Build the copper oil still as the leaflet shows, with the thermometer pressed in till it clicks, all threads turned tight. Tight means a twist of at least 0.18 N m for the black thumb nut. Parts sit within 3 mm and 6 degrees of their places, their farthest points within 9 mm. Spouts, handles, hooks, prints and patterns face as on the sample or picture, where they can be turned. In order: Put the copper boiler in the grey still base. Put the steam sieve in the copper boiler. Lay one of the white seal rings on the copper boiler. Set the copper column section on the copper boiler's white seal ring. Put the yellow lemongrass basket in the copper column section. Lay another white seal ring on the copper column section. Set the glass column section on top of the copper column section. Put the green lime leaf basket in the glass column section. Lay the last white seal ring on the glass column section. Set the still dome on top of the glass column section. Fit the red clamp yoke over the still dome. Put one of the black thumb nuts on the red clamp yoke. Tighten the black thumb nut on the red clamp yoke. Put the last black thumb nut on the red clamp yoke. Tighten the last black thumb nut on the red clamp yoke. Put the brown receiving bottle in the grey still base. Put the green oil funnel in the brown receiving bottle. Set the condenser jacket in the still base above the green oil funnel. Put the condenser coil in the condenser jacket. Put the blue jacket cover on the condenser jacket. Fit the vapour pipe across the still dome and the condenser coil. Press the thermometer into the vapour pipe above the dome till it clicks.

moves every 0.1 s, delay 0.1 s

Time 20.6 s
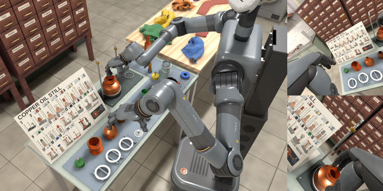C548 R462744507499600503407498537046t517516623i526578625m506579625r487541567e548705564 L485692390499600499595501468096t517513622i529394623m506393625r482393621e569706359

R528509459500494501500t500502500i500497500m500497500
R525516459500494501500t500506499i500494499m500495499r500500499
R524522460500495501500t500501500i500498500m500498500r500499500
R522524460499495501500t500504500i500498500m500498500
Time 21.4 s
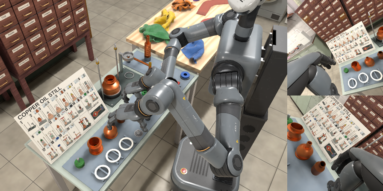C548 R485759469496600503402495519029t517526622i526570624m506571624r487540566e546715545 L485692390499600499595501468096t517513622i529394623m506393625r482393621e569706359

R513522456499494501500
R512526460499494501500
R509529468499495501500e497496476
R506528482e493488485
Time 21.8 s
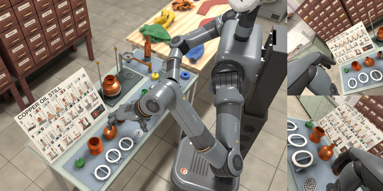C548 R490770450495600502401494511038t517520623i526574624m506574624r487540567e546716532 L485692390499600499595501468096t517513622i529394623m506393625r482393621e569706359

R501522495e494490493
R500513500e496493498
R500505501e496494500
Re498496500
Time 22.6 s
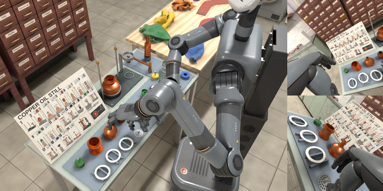C548 R491778447494600501401494510038t517520623i526574624m506574624r487540567e544712530 L485692390499600499595501468096t517513622i529394623m506393625r482393621e569706360

R500507500500499501500t500505500i500496500m500496500
R500513501m500496500
R500514501t500504500i500496500m500496500
R500512500t500503500i500496500m500496500
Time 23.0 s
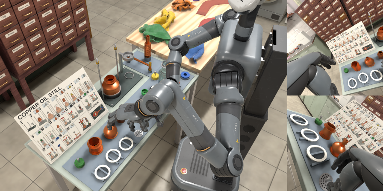C548 R491781447493600501401493509031t517524623i526571624m506571624r487540567e545713530 L485692390499600499595501468096t517513622i529394623m506393625r482393621e569706360

R501507500t500503500i500496500m500496500
Rt500503500i500496500m500496500
Rt500503500i500496500m500496500
Rt500503500i500496500m500496500
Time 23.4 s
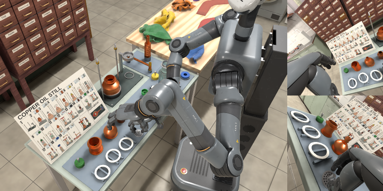C548 R491785447493600501401493509022t517527623i525566624m506566624r487540567e545715529 L485692390499600499595501468096t517513622i529394623m506393625r482393621e569706359

Rt500503500i500496500m500496500
Rt500503500i500496500m500496500
Rt500504500i500496500m500496500
Rt500504500i500496500m500496500
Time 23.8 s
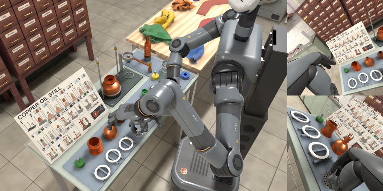C548 R491784447493600501401493509015t517530623i525562624m506562624r487540567e545715529 L485692390499600499595501468096t517513622i529394623m506393625r482393621e569706359

Rt500504500i500495500m500495500
Rt500504500i500495500m500495500
Rt500502500i500497500m500495500
Rt500499500i500501500m500495500
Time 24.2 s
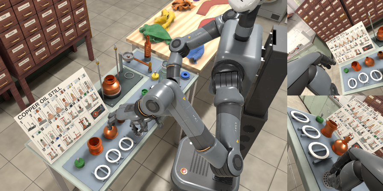C548 R491784447493600501401493509006t517534624i524557625m506556624r487540567e545715529 L485692390499600499595501468096t517513622i529394623m506393625r482393621e569706359

Rt501503499i500497499m500500499r500500499
Rt501508498i500495499m500499499r500501498
Rt501510497i499494498m500499498r500500497
Rr500500497
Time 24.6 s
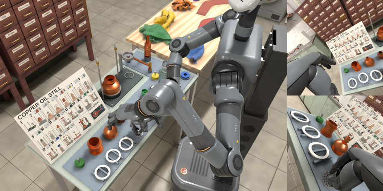C548 R491784447493600501401493509004t517535623i524557625m506553624r487540566e545715529 L485692390499600499595501468096t517513622i529394623m506393625r482393621e569706360

Rt501509498i499493498m500497499r500500497
R500498500r500500497
R499487501r500500497
R497476505500501500500t502507498i500494498m500499500r500500497e493489508
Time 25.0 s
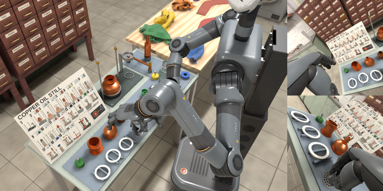C548 R491784447493600501401493509002t516536623i524556625m506553624r487540562e545714529 L485692390499600499595501468096t517513622i529394623m506393625r482393621e569706360

R490469516500503500500r500500497
R483467526500505500500m500499499
R479470533500506500500r500501498
R478473537500506500500t502508498m500498499
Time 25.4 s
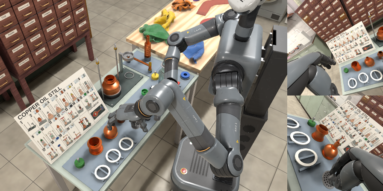C548 R486772454493600501401493514002t516536624i524556625m506553624r487540559e542709536 L485692390499600499595501468096t517513622i529394623m506393625r482393621e569706359

R478476539500506500500t502509497i499493497e498486528
R480478540500506500500t502510497r500501499e499486527
R481479541500506500500t502511497i499492497m500497499e502488527
R482480542500505500500t502509498r500501499e504489527
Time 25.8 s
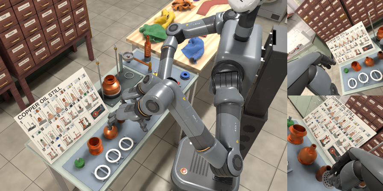C548 R476760473493600501403493524002t516536623i524556625m506553624r487542557e542703551 L485692390499600499595501468096t517513622i529394623m506393625r482393621e569706359

R482482543500505500500t502507498i499493498m500498499e505490526
R481483544500506500500e505490524
R480485544500506500500e505490521
R479487543500506500500e506491519
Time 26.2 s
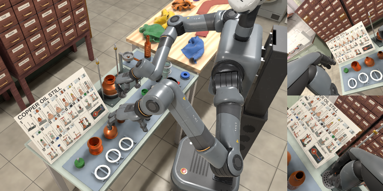C548 R468752490493600501405493531002t516536624i524556625m506552624r486542557e544699560 L485692390499600499595501468096t517513622i529394623m506393625r482393621e569706359

R477490543500506501500e505492515
R476493543500506501500e504493512
R475497542500505500500
R476502538500504500500
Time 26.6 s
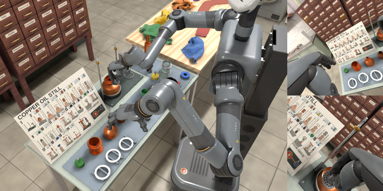C548 R457748511493600502409493540002t516536624i524556625m506552623r486542557e546695568 L485692390499600499595501468096t517513622i529394623m506393625r482393621e569706359

R483508527
R492513513t503509498
R497510505t503508498m500499500
hold
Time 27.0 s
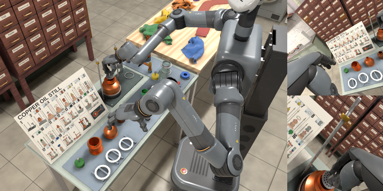C548 R450752521493600502410493543002t517536624i524556625m506552623r486542557e547697568 L485692391499600499595501468096t517513622i529394623m506393625r482393621e569706359

R500500500
hold
hold
hold
R501501500
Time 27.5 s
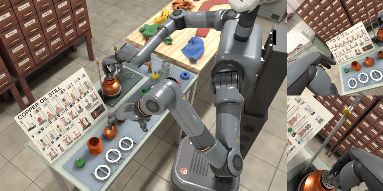C548 R450752521493600502410493543002t517536624i524556625m506552624r486542557e547697568 L485692390499600499595501468096t517513622i529394623m506393625r482393621e569706359

R501503500501501501500
R501505500t502509497
R500506500501500501500i499492497m500498499
R500506500
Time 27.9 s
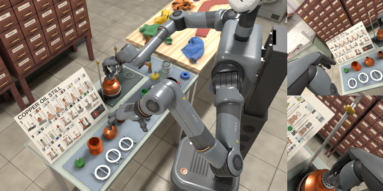C548 R450754521491600503410491543002t517536624i524556625m506552624r486542557e547698567 L485692390499600499595501468096t517513622i529394623m506393625r482393621e569706359

R501505500
R501505500
R500505500
R500506500
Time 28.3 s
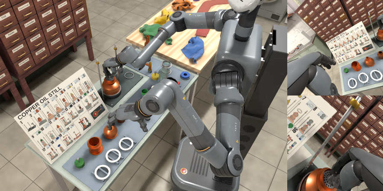C548 R450756522491600504410491543002t517536624i524556625m506552624r486542557e547699567 L485692390499600499595501468096t517513622i529394623m506393625r482393621e569706359

R500506500
R500505500
R500504500
Re498498499
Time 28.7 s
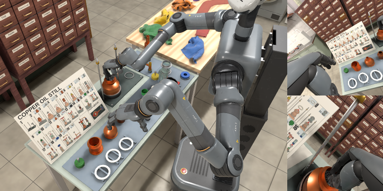C548 R450759522491600504410491543002t517536624i524556625m506552624r486542557e547700567 L485692390499600499595501468096t517513622i529394623m506393625r482393621e569706359

hold
hold
hold
R500500500t501507498i500495498m500499499
Rt500502500i500499500m500499500
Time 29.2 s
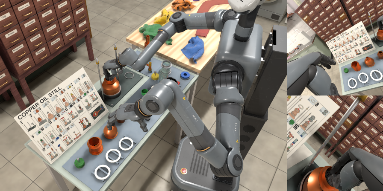C548 R450759522491600504410491543002t517536624i524556625m506552624r486542557e547700567 L485692390499600499595501468096t517513622i529394623m506393625r482393621e569706359

Rt500499500i500501500m500501500
Rt500498500i500501500m500502500
Rt500498500i500502500m500502500
Rt500498500i500502500m500503500
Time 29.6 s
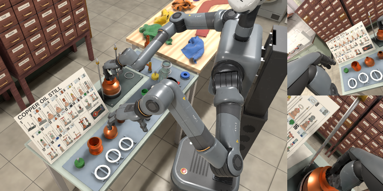C548 R450759521491600504410491543006t516533624i524558625m506554624r486542557e547700567 L485692390499600499595501468096t517513622i529394623m506393625r482393621e569706359

Rt500498500i500502500
Rm500502500
Rt501497500
R501500500
R501499500t501497500
R501493500
R500488500t500497500
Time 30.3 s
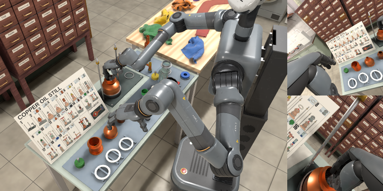C548 R450759522491600504410491543009t517532623i525560625m506556624r486542557e547699567 L485692390499600499595501468096t517513622i529394623m506393625r482393621e569706359

R500486500t500499500i500501499m500502500r500499502
R500489500t500502500m500503500r500499505
R500494501t500504500r500499505
Rm500502501r500499506
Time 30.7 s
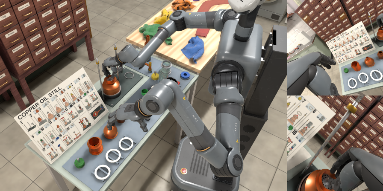C548 R450753521491600503410490543012t517531623i525560624m506558624r487541560e547698568 L485692390499600499595501468096t517513622i529394623m506393625r482393621e569706359

R500500500i500499500r500499505
Rr500499504
hold
Rr500500501 Lm500508500r500502501
